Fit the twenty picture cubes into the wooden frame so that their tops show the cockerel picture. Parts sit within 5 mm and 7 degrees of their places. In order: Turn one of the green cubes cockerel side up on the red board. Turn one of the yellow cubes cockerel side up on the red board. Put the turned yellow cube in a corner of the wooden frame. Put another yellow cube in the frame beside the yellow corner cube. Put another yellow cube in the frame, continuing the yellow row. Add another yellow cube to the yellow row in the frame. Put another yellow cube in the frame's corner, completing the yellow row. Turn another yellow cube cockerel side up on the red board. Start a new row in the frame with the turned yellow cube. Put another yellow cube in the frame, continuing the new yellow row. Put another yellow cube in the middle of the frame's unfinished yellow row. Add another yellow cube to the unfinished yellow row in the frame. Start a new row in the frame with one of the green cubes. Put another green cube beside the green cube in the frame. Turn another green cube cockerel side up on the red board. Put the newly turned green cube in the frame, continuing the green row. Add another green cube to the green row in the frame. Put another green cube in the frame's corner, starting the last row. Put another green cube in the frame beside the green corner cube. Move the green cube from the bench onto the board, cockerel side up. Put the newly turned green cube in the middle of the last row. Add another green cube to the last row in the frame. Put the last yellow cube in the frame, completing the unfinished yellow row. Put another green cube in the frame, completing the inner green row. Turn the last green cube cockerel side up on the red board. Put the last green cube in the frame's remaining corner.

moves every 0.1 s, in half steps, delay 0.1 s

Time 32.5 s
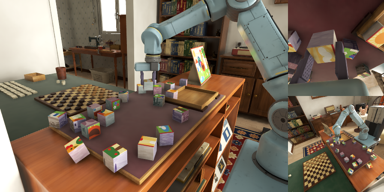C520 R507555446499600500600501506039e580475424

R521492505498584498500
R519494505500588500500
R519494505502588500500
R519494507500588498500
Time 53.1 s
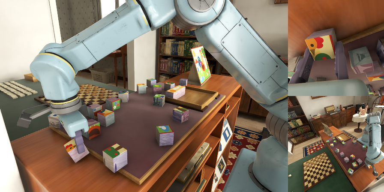C520 R451569355506600505441500581039e523485359

R500500498
hold
R500500500500500500490
hold
hold
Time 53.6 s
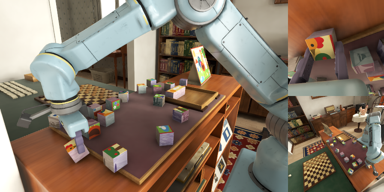C520 R451569355506600505441500581039e523485359

R500490500
R500478500
R500458500
R500446500
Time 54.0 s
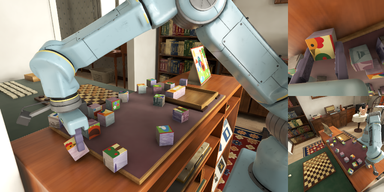C520 R452566355506600505441500581039e523484359

R500442498
R505448507500498500500
R534462543498496502500
R565472582495496505500
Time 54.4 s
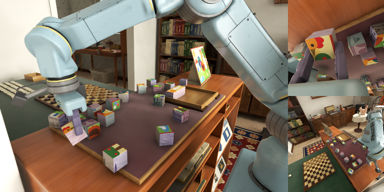C520 R452555355506600505440500580039e527481358

R584480603493494507500
R589486608491492505500e583452553
R587488606493494505500e578462548
R582486603493494505500
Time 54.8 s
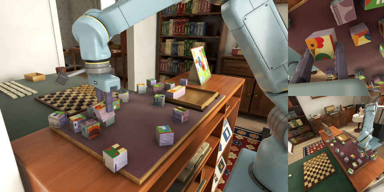C520 R466550373502600501437501578039e544469368

R582486601493494505500
R577488596493494505500
R575488596495494505500
R577488596495494505500
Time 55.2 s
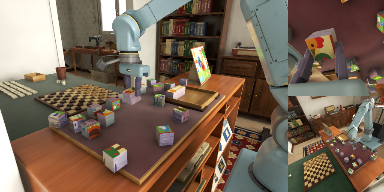C520 R486547398497600495433502574039e558464375

R577494596495494505500
R575498594495494505500
R575502594495494505500
R577506596495494505500
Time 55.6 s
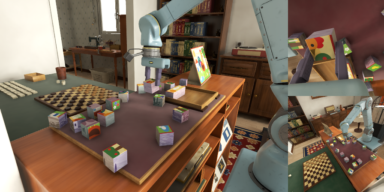C520 R503546419493599490429502570039e567462380

R575508596495494505500
R576508598495494505500
R579506597495494505500e528516557
R577506596495494505500
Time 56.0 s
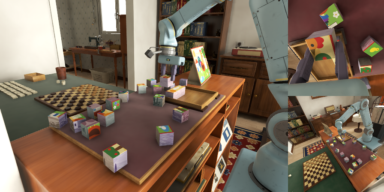C520 R518547438490599486426502567039e572464390

R579508597495494507500
R573510592495494507500
R563512578497494506500
R549516562497496504500
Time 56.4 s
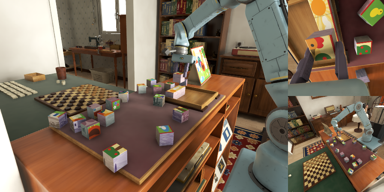C520 R537549461486597481422501563039e578469403

R531516539500498502500
R515514520
R503508505
hold
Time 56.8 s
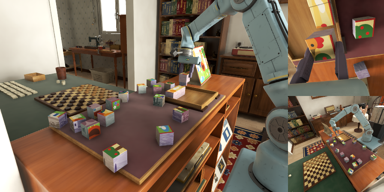C520 R545552471484597480421500561039e581473410

hold
hold
R500504498
R500512498498500502500
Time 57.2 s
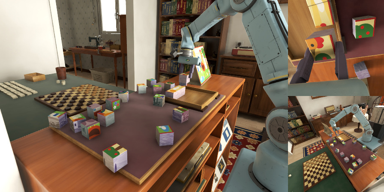C520 R545553471484597480421500561039e581473410

R502524498
R502534500
R502540500
R500544502
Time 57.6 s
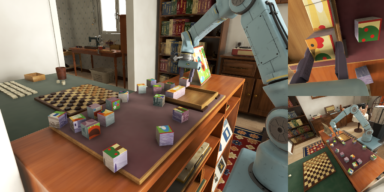C520 R545558471484596479421500561039e580474412

R496536501
R494524501
R494514497
R496508497500500500510
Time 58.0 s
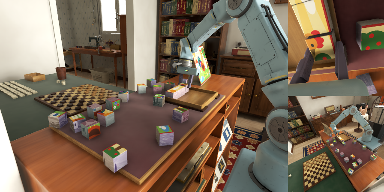C520 R544565471484596479421500561039e579476415

R496502499500500500507
hold
hold
hold
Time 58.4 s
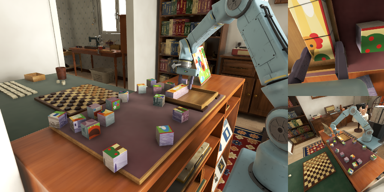C520 R544566470484596479421500561046e579477415

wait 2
R500496502
R500488502
R500478500
R500462498
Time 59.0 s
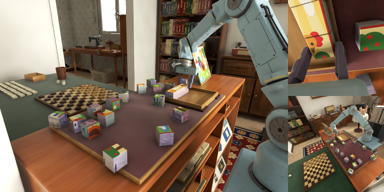C520 R544564471484596479421500561046e579477415

R498450500500496500500
R491452503504476499500
R483464504507452497503
R475480506511428496500
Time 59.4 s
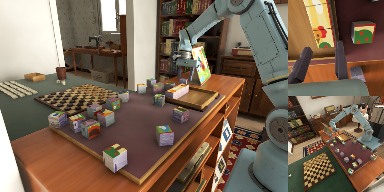C520 R543554471487597479414500551046e579474412

R471494508515412494500
R468500509519408497500e489508508
R466502511518408503500
R468506511518410505500
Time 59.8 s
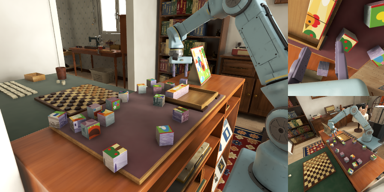C520 R536553473501599487401500488049e576476413

R464510509515412506503
R471514508513426508500
R479520507509446507500
R488520502505466505500
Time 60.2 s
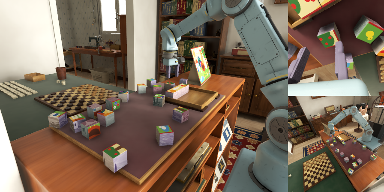C520 R529555475501600498426500433052e575477415

R494516501504486503500
R498508500502496500500
hold
hold
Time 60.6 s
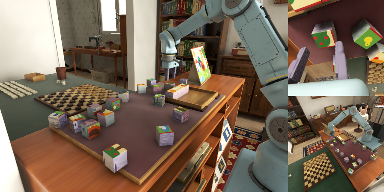C520 R528558475500600500434500425052e576478416

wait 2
R500508500
R500518500
R500532502500498500500
R500540502
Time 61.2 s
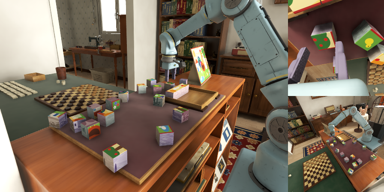C520 R528560475500600500434500425052e575478416

R500536500
R500526498500500500480
R502512502
hold
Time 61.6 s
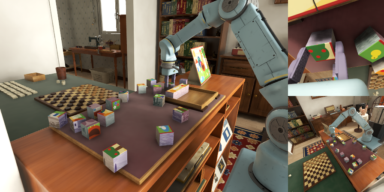C520 R528567475500600500434500425052e575481418

R504500503
hold
hold
R500500500
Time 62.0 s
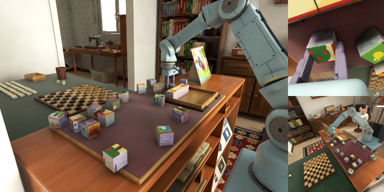C520 R528568476500600500434500425039e575481419

R500500500500500500490
hold
hold
R500490500
R500476500
